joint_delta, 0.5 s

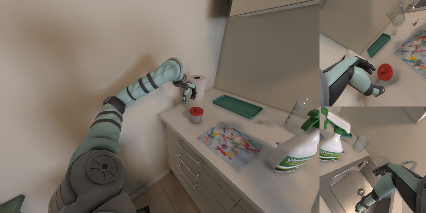R joints 142 91 -113 115 -108 78 -151, 480 -273 1168, 0 0 -100, 100 0 0, 81, tips 13 -10 103, 18 89 104, 3 90 105. L joints 57 77 -21 104 104 -99 59, 534 344 1086, 1 0 -100, -99 11 -1, 46, tips 13 -10 104, 18 -68 105, 3 -69 105. Torso joints 229. Base. Head 48 28. Camera 122 71 1374, 52 66 -55, 74 -67 -10

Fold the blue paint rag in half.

R496496500495502496499500 L504495497494497498498501t500500500i500500500m500500500 B465497533 E499500
